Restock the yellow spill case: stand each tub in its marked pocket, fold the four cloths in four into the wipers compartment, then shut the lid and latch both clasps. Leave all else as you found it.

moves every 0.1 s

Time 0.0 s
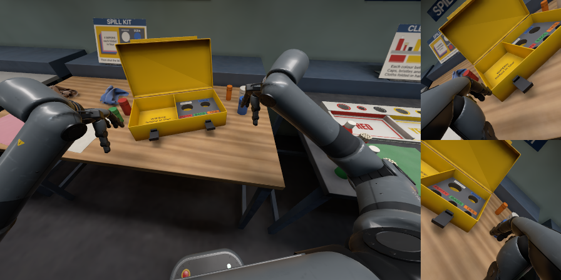C547 R540581362500600500484500599096t517487622i529606624m506607625r482607621e605580288 L418585333501600500515500401096t517513622i529394623m506393625r482393621e384587243 E492546

hold
E510497
E534491
E567483
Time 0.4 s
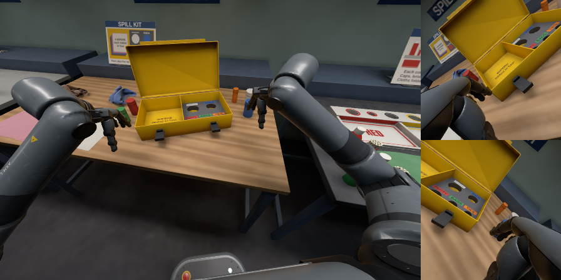C545 R550581358500600500492500600096t517487622i529606624m506607625r482607621e609581280 L426586339501600500507500400096t517513622i529394623m506393625r482393621e385588251 E496545

E599475
E618470
E620469
E605473
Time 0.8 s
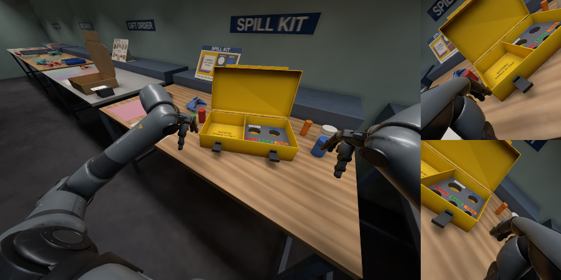C538 R605584319500600501539500592096t517487622i529606624m506607625r482607621e622584223 L487589360501600500460500408096t517513622i529394623m506393625r482393621e410591302 E524538

E574481
hold
hold
hold
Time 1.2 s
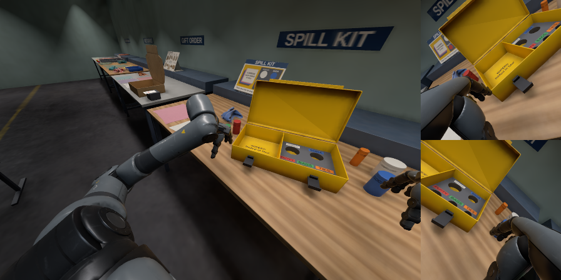C535 R622585297500600501556500583096t517487622i529606624m506607625r482607621e619585199 L513590360501600500443500418096t517513622i529394623m506393625r482393621e427592317 E535535

hold
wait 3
R500498500 L500498500
R500494500e500495500 L500494500e500495500
R500489500e500488499 L500489500e500488500
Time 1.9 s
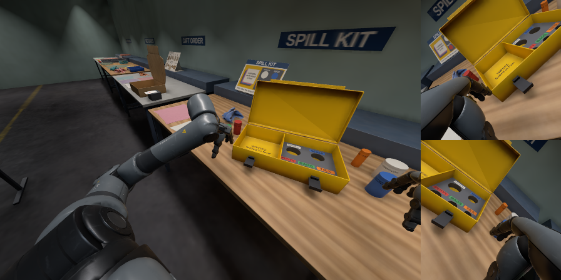C535 R622585297500600501556500583096t517487622i529606624m506607625r482607621e619584199 L514590360501600500443500418096t517513622i529394623m506393625r482393621e427591318 E535535

R500483500e500483499 L500483500e499482499
R500478499e500479500 L500478499e500479500
R500474499e501477501 L500474500e501477502
R500475500e501478502 L500474500e502478502
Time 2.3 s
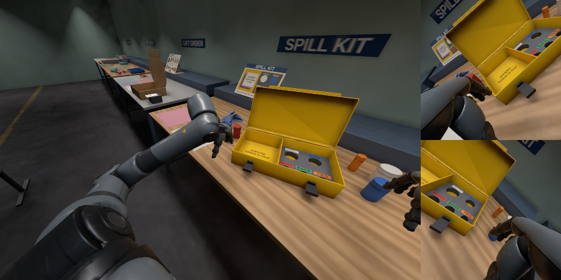C535 R622584297500600501556500583096t517487622i529606624m506607625r482607621e619584199 L514589360501600500443500418096t517513622i529394623m506393625r482393621e427592318 E535535

R500478500e500479501 L499478500e501479501
R500479500e500479500 L500480500e500480500
R499479500e500479500 L500479500e500479500
R500478500e500479500 L500478500e500479500
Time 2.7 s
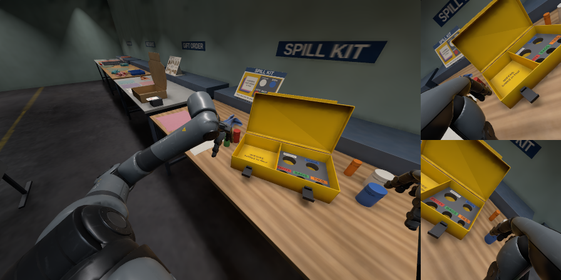C535 R622583297500600501557500582096t517487622i529606624m506607625r482607621e619584200 L514588360501600500443500418096t517513622i529394623m506393625r482393621e428591318 E535535

R500480500e500480500 L500481500e499480499
R500480500e500480500 L500481500e499480499
R500480500e500480500 L499480500e500480500
R500481500e500481500 L499480500e500481500
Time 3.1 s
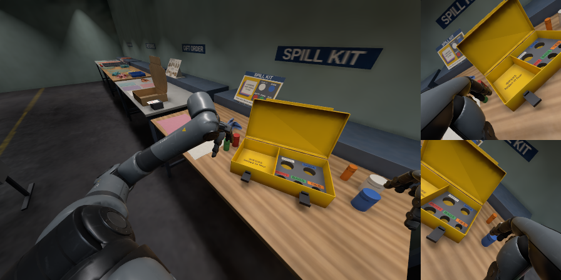C535 R622583297500600501556500583096t517487622i529606624m506607625r482607621e619584200 L514588360501600500443500418096t517513622i529394623m506393625r482393621e427591318 E535535

R500481500e500481500 L500481499e500481500
R500480500e500480500 L500480499e500480500
R500480500e500480500 L500480500e500480500
R500481500e500480500 L500480500e500480500
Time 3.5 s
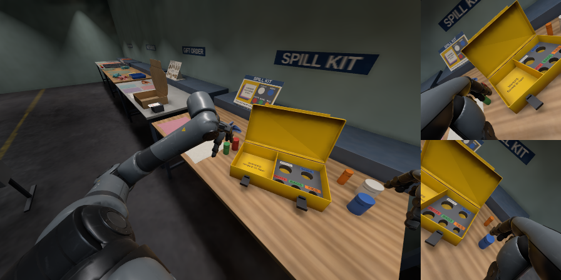C535 R622583297500600501556500583096t517487622i529606624m506607625r482607621e619583200 L514588360501600500443500418096t517513622i529394623m506393625r482393621e427590318 E535535

R499481500e500481499 L500481500e500481500
R500483500e499481499 L500483500e499481499
R500487500e499483497 L500488500e498483497
R500493499e499490498 L500493500e498490498
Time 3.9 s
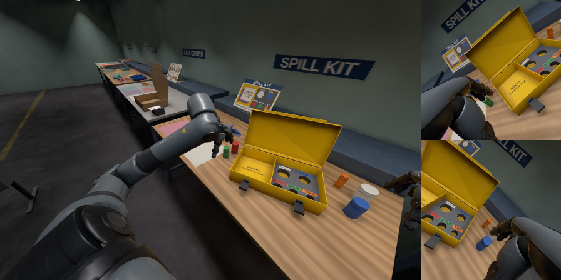C535 R622585297500600501556500583096t517487622i529606624m506607625r482607621e619585199 L514590360501600500443500418096t517513622i529394623m506393625r482393621e427592318 E535535

hold
R500500500
hold
hold
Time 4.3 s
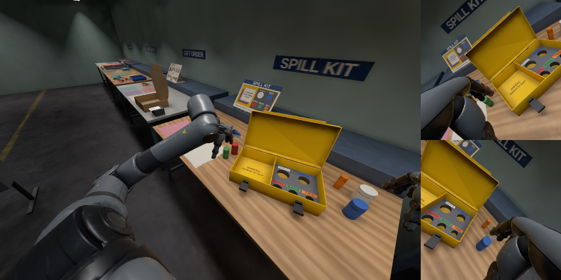C535 R622585297500600501556500583096t517487622i529606623m506607625r482607621e619585199 L514590360501600500443500418096t517513622i529394623m506393625r482393621e427592317 E535535

hold
E492503
E468513
E435526
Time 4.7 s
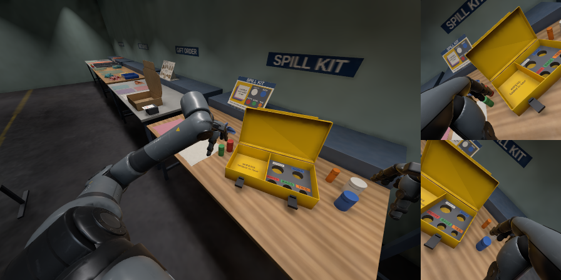C537 R617584305500600501551500586096t517487622i529606623m506607625r482607621e620584208 L504589360501600500449500414096t517513622i529394623m506393625r482393621e421591312 E531537

E408537
E396542
E407538
E436526
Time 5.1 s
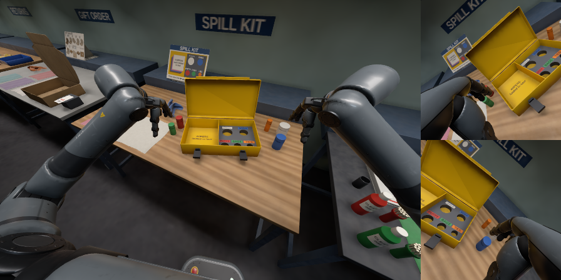C546 R580581343500600500516500599096t517487622i529606623m506607625r482607621e619580253 L455585354501600500483500401096t517513622i529394623m506393625r482393621e395588279 E510545

hold
hold
hold
hold
hold
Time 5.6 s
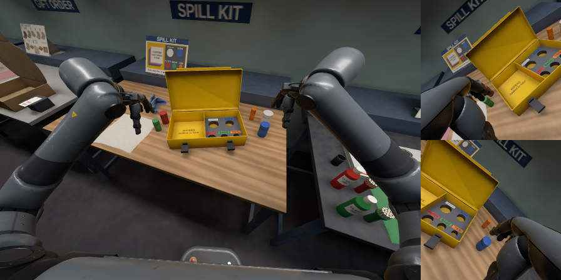C548 R566580352500600500504500600096t517487622i529606623m506607625r482607621e615579267 L441584348501600500495500400096t517513622i529394623m506393625r482393621e389586266 E503548

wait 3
Rr501485501
Rr504457493
Rr505439466
Rr503454449
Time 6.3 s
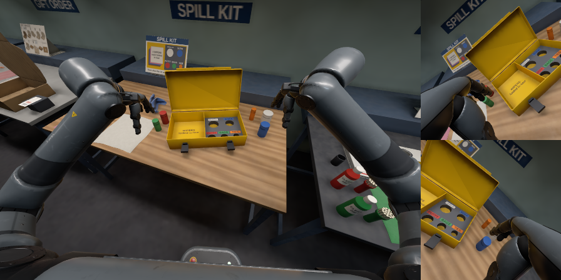C548 R566580352500600500504500600096t517487622i529606623m506607625r486560610e615579267 L441584348501600500495500400096t517513622i529394623m506393625r482393621e389586266 E503548

hold
hold
Rr500499494
Rr500500496
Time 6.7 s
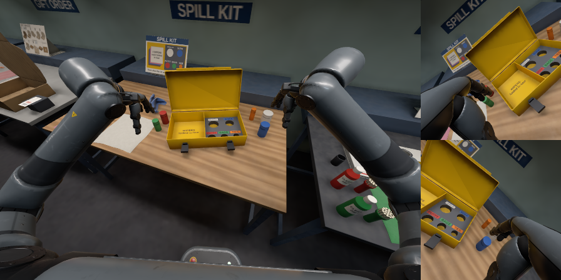C548 R566580352500600500504500600096t517487622i529606623m506607625r487540571e615579267 L441584348501600500495500400096t517513622i529394623m506393625r482393621e389586266 E503548

hold
Lr501516502
Rr500500499 Lr504543493
Lr505561466
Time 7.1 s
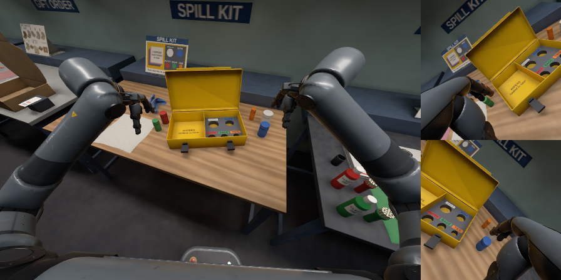C548 R566580352500600500504500600096t517487622i529606623m506607625r487540567e615579267 L441584348501600500495500400096t517513622i529394623m506393625r484414622e389586266 E503548

Lr503545449
Lr501520460
hold
Lr500501493
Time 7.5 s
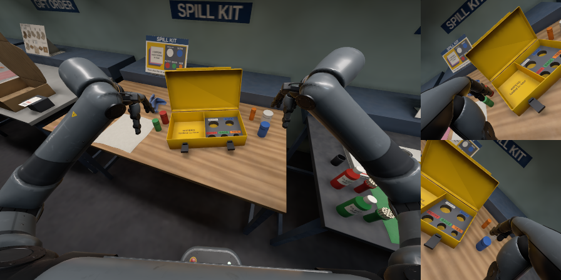C548 R566580352500600500504500600096t517487622i529606623m506607625r487540567e615579267 L441584348501600500495500400096t517513622i529394623m506393625r487460571e389586266 E503548

Lr500500495
B506500500
B518500500
B533500500
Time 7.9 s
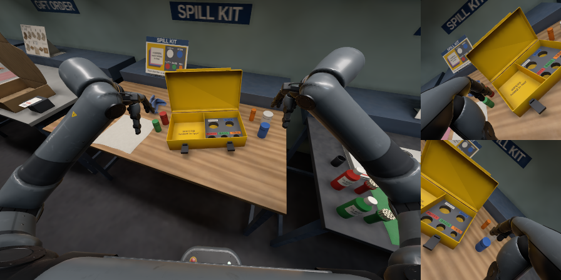C548 R566579352500600501504499600096t517487622i529606623m506607625r487540567e615580269 L441584348501600501495501400096t517513622i529394623m506393625r487460567e389587268 E503548

B545500500
B554500500
B557500501
B555500501
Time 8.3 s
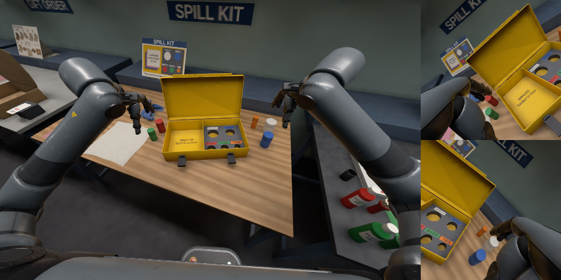C548 R566580352500600500504500600096t517487622i529606623m506607625r487540567e615579266 L441585348501600500495500400096t517513622i529394623m506393625r487460567e389586265 E503548

B549500501
B539500500
B526500500
hold
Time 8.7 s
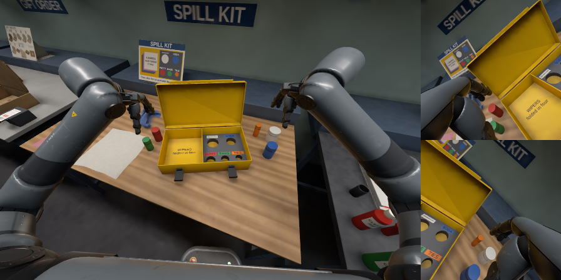C549 R566580351500600500504500600096t517487622i529606623m506607625r487540567e615579266 L441585348501600500495500400096t517513622i529394623m506393625r487460567e389586265 E503548

hold
hold
hold
hold
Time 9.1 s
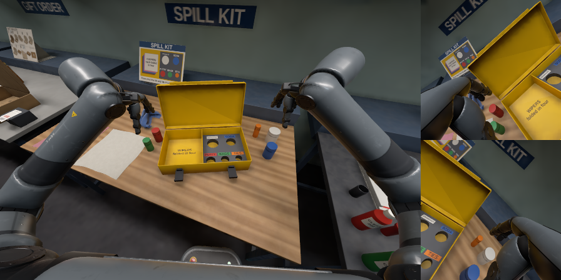C548 R566579352500600501504499600096t517487622i529606623m506607625r487540567e615579269 L441584348501600500495501400096t517513622i529394623m506393625r487460567e389587267 E503548

hold
R502505503t500505502i499495501m500494500
R504508502t500510502i499490501m500490500
R507513504500499500500t500511503i500495502m500495501r500500499
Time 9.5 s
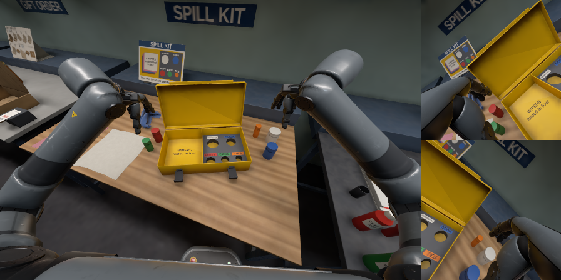C548 R566582353500600500504500600092t517492623i528600625m506601625r487540567e615580266 L441584348501600500495500400096t517513622i529394623m506393625r487460567e389586266 E503548

R510519508500498500500t500503500i500499500m500499500r500501500
R513527512500498500500t500501500i500499500m500499500
R516533513500498500500t500516502i499490501m500490500r500500499
R518537514500498500500t500500499i500505498m500499499r500499500
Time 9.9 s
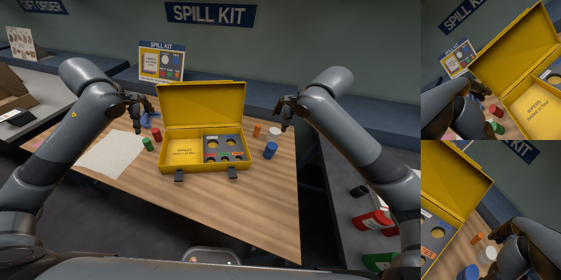C548 R572592357500600500501500600078t517500625i528592627m506596625r487541566e616583262 L441584348501600500495500400096t517513622i529394623m506393625r487460567e389586266 E503548

R519538515500498500500t500497499i501506498m500500499
R519540515500498500500i501507497m500503500r500500501
R518542515500498500500
R515543513501498500500
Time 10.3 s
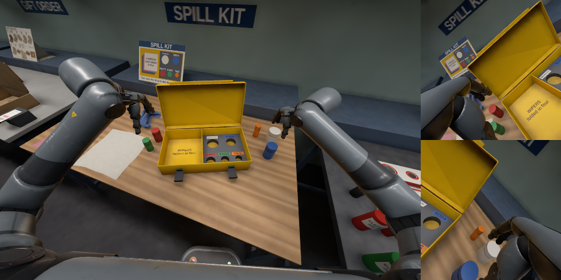C548 R580610364500600499498501600082t517498624i528596626m506597625r487540567e615587260 L441584348501600500495500400096t517513622i529394623m506393625r487460567e389586266 E503548

R512544510t500506501i500501500m500496500
R508542506500499500500t500499500i500499500m500499500
R505538503i500499500
R502532501m500502500
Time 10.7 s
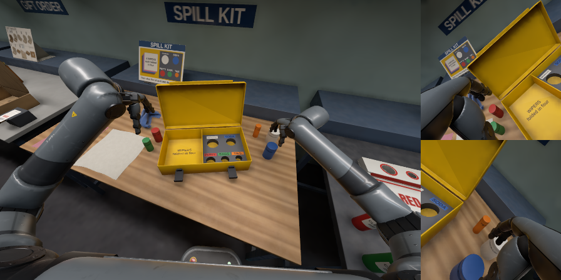C548 R584628367499600499496501600081t517498624i528596625m506596625r487540567e612592258 L441584348501600500495500400096t517513622i529394623m506393625r487460567e389586266 E503548

R500526500
R500519500
R500512500
R500506500
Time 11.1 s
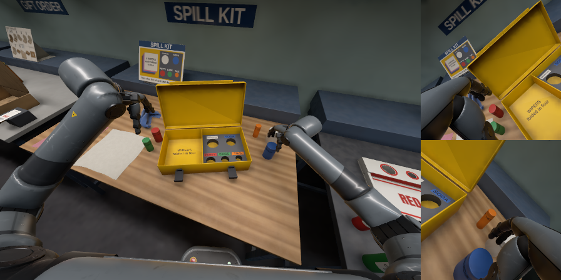C548 R584637367500600499496501600083t517497624i528596625m506597625r487540567e610595257 L441584348501600500495500400096t517513622i529394623m506393625r487460567e389586266 E503548

hold
hold
hold
R500504499
R500510499501500499500
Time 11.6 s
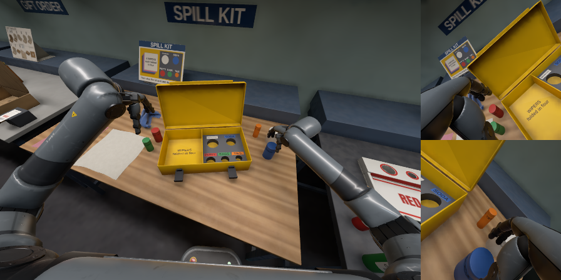C548 R584637367500600499497501600083t517497624i528596625m506597625r487540567e610596256 L441584348501600500495500400096t517513622i529394623m506393625r487460567e389586266 E503548

R499516499
R499518498
R500516498
R500512499
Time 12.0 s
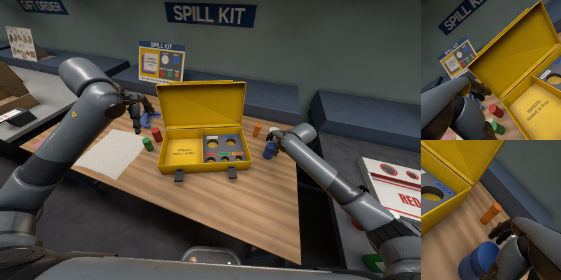C548 R584645367500600500497500600083t517497624i528596625m506597625r487540567e609598255 L441584348501600500495500400096t517513622i529394623m506393625r487460567e389586266 E503548

hold
R500501500
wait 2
Rt500503500i500496500m500495500
hold
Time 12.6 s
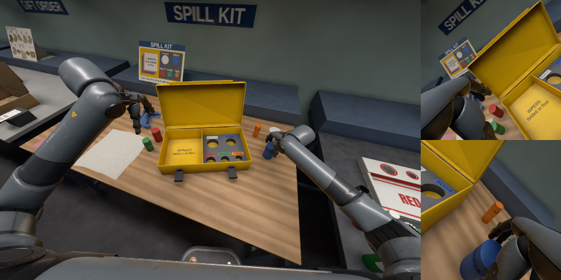C548 R584646367500600500497500600081t517498624i528595625m506596625r487540567e608599255 L441584348501600500495500400096t517513622i529394623m506393625r487460567e389586266 E503548

Rt500503500i500496500m500495500
Rt500503500i500496500m500495500
Ri500496500m500495500
Rt500503500i500496500m500495500
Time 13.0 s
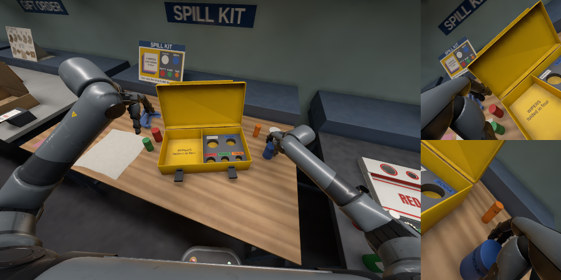C548 R584646367500600500497500600072t517501624i528590625m506589625r487540567e608599255 L441584348501600500495500400096t517513622i529394623m506393625r487460567e389586266 E503548

Ri500496500m500495500
Rt500502500i500496500m500495500
Rt500502500i500496500m500495500
Rt500502500i500496500m500495500
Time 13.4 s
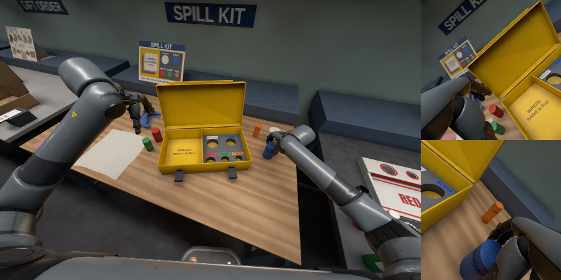C548 R584646367500600500497500600063t517504624i527585625m506582625r487540567e608599255 L441584348501600500495500400096t517513622i529394623m506393625r487460567e389586266 E503548

Rt500502500i500496500m500495500
Rt500503500i500495500m500498500
Ri500495500m500501500
Rt500503500i500495500
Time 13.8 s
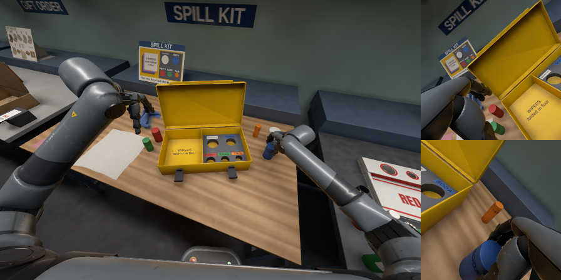C548 R584646367500600500497500600056t517507624i527579625m506579625r487540567e608599255 L441584348501600500495500400096t517513622i529394623m506393625r487460567e389586266 E503548

Rt500503500i500500499
Rt500503500i500501500
Rt500499500i500499500m500499500
Rt500508499i500494500m500495499r500500499
R500500500t501519498i499489499m500490498r500500497
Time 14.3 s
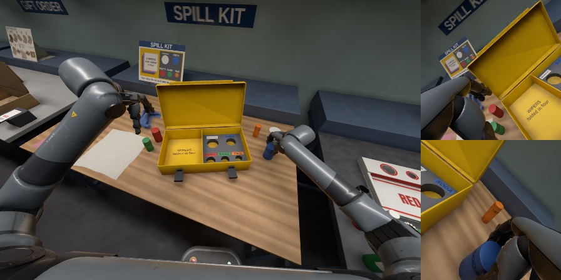C548 R584646367500600500497500600052t517510624i526578625m506579625r487540567e608599255 L441584348501600500495500400096t517513622i529394623m506393625r487460567e389586266 E503548

Rt501526496i499486498m500488497
Rr500500497
Rt502527495i499483497m500487497r500500497
Rr500500497
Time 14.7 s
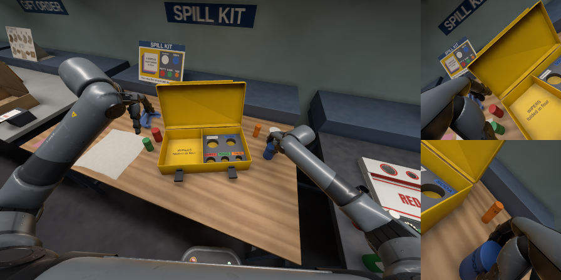C548 R584646367500600500497500600048t516512624i526576625m506576624r487540563e608599255 L441584348501600500495500400096t517513622i529394623m506393625r487460567e389586266 E503548

Rt503527495r500500497
Rr500500497
R500497500
R500492500r500501498
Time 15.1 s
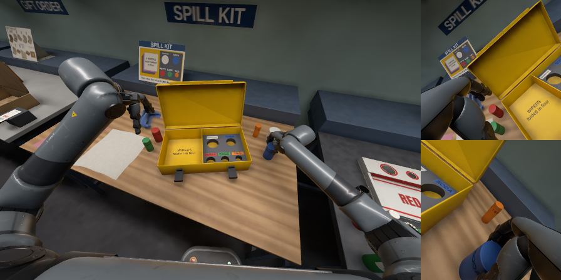C548 R584646367500600500497500600048t516512624i526576625m506576624r487540559e608599255 L441584348501600500495500400096t517513622i529394623m506393625r487460567e389586266 E503548

R500484500
R499477500
R499469499r500501499
R499461500e510485504
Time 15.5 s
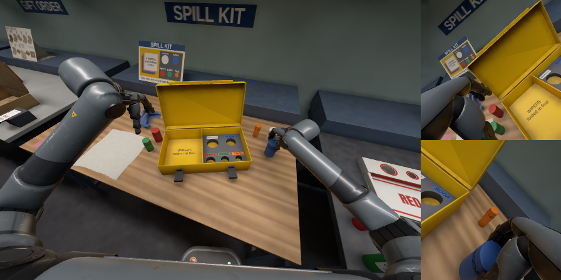C548 R583637366500600500497500600048t516512624i526576625m506576624r487542558e610596255 L441584348501600500495500400096t517513622i529394623m506393625r487460567e389586266 E503548

R498455501
R494453502
R483460506500499500500
R469473512
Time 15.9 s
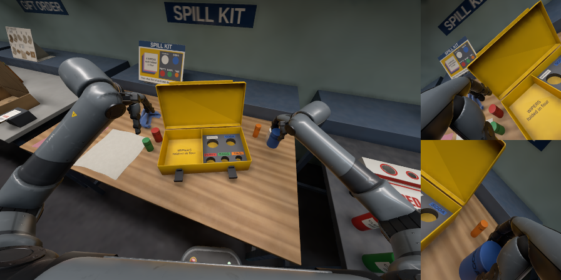C548 R580619368500600501496499600048t516512624i526576625m506576624r487542557e612590260 L441584348501600500495500400096t517513622i529394623m506393625r487460567e389586266 E503548

R459485516500499500500
R455493518
R454498518500499500500
R454500517
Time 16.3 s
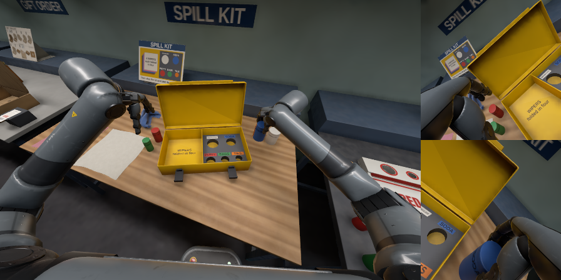C548 R564615374500600500495500600048t516512624i526576625m506576624r487542557e604591272 L441584348501600500495500400096t517513622i529394623m506393625r487460567e389586266 E503548

R455500517
R454499517501499500500
R455503517
R457510516500499500500t504528495r500501499
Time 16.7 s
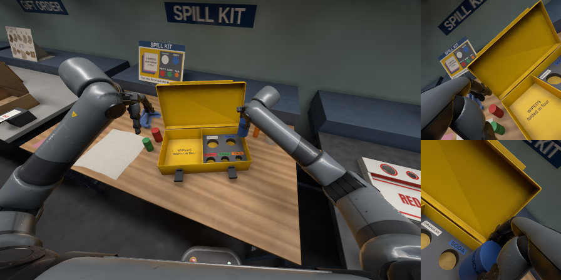C548 R542616383501600500494500600048t516512624i526576625m506576624r487542557e591591284 L441584348501600500495500400096t517513622i529394623m506393625r487460567e389586266 E503548

R467520513
R480530508501499500500
R492535503
R499531500e498508495
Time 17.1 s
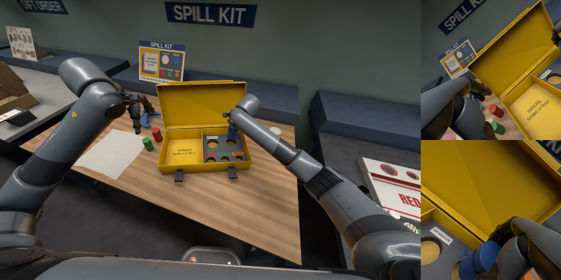C548 R532626386501600500493500600048t518511624i526576625m506575624r486543556e583593286 L441584348501600500495500400096t517513622i529394623m506393625r487460567e389586266 E503548

R501524499e500505495
R501516499e500504496
R500509499
hold
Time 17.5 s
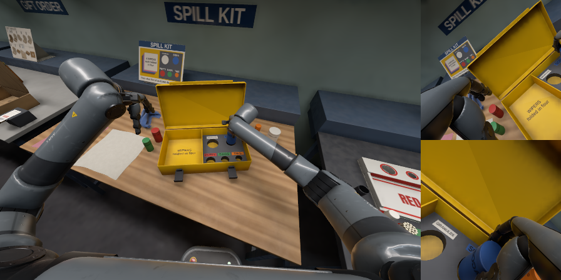C548 R531636387501600500493500600048t518511624i526576625m506575624r486543556e582595285 L441584348501600500495500400096t517513622i529394623m506393625r487460567e389586266 E503548

hold
hold
hold
R500503500
R500508500
